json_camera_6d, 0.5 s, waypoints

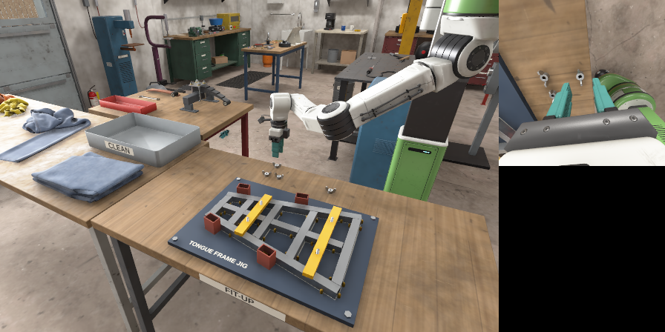R 124 -61 1266, 1 87 50, 43 -45 78, 41. Base. Camera 658, -1 -87 -50
{"arm": {"position": [0.124, -0.061, 1.266], "rotation": [-0.901, -0.207, 0.382, 0.434, -0.455, 0.777], "gripper": 0.041}, "base": [0.000, 0.000, 0.000]}

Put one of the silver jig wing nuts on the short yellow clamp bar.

{"arm": {"position": [0.123, -0.005, 1.292], "rotation": [-0.900, -0.208, 0.382, 0.435, -0.454, 0.777], "gripper": 0.041}, "base": [0.000, 0.000, 0.000]}
